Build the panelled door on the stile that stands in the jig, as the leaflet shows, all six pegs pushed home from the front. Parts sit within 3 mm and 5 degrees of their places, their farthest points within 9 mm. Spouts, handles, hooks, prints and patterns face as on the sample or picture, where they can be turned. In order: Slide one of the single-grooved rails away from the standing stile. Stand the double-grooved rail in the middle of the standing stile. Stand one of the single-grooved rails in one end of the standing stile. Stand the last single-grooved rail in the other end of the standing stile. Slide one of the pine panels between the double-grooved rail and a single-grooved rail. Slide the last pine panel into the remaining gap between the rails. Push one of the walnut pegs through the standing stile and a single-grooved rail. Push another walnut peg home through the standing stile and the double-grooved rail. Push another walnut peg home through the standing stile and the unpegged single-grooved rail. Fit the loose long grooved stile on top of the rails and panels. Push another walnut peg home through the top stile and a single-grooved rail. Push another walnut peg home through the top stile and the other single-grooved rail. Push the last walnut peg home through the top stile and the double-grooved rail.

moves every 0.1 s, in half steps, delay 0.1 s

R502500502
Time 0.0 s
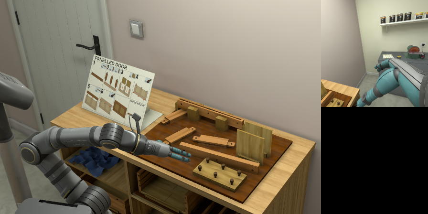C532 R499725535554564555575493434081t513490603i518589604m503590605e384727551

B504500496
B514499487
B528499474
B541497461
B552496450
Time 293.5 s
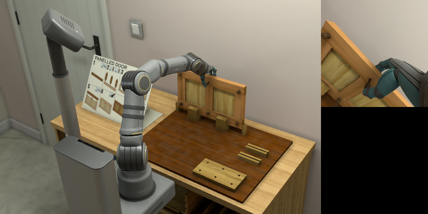C532 R538757699513598516559480578047t512511604i519570605m505570605e466705612

R502500502t502525495
R502498502508500494500t502526494
R502498502508500494500t503529493i500489499m500487497
R502498500508500494500t503535489i500482497m500480495
R502498500506500494500
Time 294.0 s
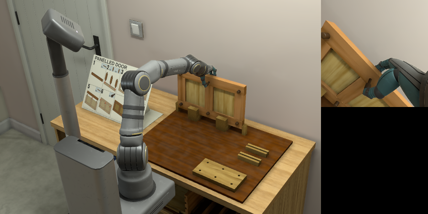C532 R538757699515597520559474577046t512512604i519570605m505569605e466704611

Ri499483497
Rm499484495
Rt503528491
Rt502525492i499487498
Ri499487497m500485495
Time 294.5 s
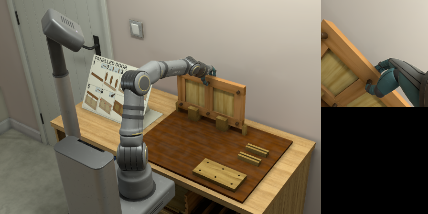C532 R539757700517596522558472576030t513521603i520564605m505564605e466704610

hold
Ri499488497m500486495
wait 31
Rt502523492
hold
hold
hold
R498500494
R494500490
Rm499486495
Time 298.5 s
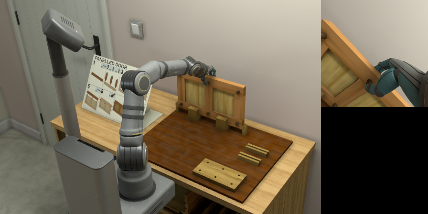C532 R539757699518596523558471576029t513521603i520562605m505563605e466704610

R498500494t502529489i499483496m499481493
hold
hold
R504500502i498485496
R506500504
R506500504m500482494
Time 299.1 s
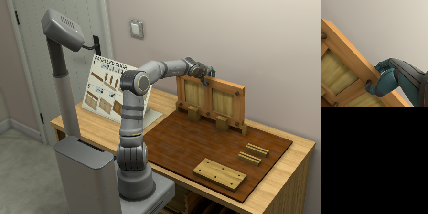C532 R538757698518596523558471576028t513520604i520561605m505561604e466703609

hold
hold
Rm499482493
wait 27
Rm499482492
hold
hold
Rt502530489
hold
hold
Rm499482493
hold
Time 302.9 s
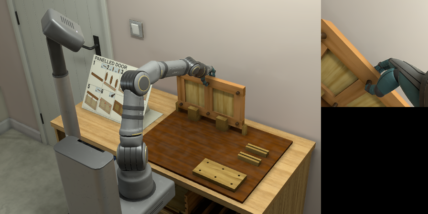C532 R538757699518596523558471576029t513520604i520561605m506561605e466704610

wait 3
Rt501518496i499492499m499490497
Rt500502500i500499500m500499500
Rt500499500i500501500m500501500
Rt500499500i500502500m500501500
Rt500499500i500502500m500502500
Rt500498500i500502500m500502500
Rt500491500i500507500m500507500
Rt500492500
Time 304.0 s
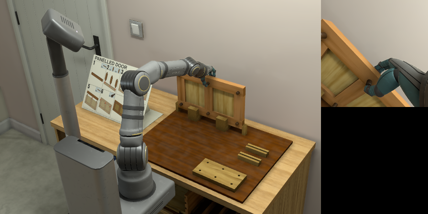C532 R538757699518596523558471576036t513517604i520565605m506565605e466704610

Rt500495500i500504500m500504500
Ri500499500m500499500
Rm500499500
Rm500499500
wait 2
R502496500
R502492500
R502480500
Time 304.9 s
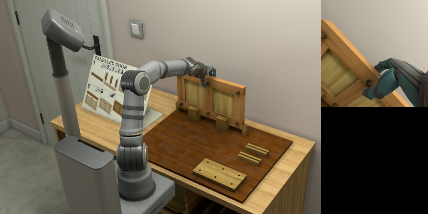C532 R538757699518596523558471576046t513510604i520568605m506568605e466703610

R502460502
R494442492
R477430469
R459432442
R443444421
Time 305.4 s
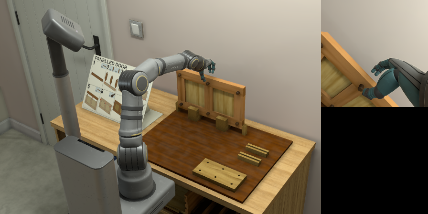C532 R536747697518596523558471576046t513510604i520568605m506568605e464702607

R442462419
R449478430
R466488452
R483494473
hold
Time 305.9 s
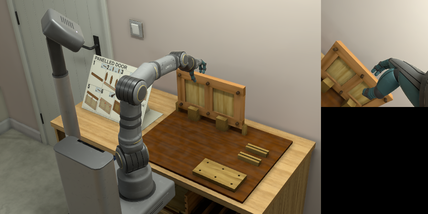C532 R526740682518596524558470576046t513510604i520568605m506568605e464695584

hold
hold
hold
hold
hold
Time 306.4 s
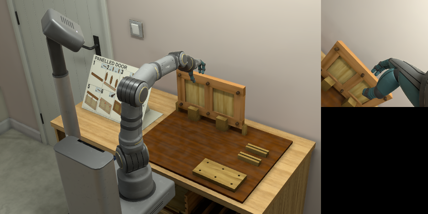C532 R525740682518596523558471576046t513510604i520568605m506568605e466695581

hold
hold
hold
hold
hold
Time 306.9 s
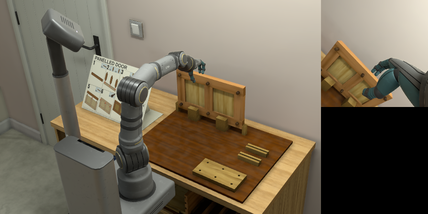C532 R525740682518596523558471576046t513510604i520568605m506568605e466695581

done
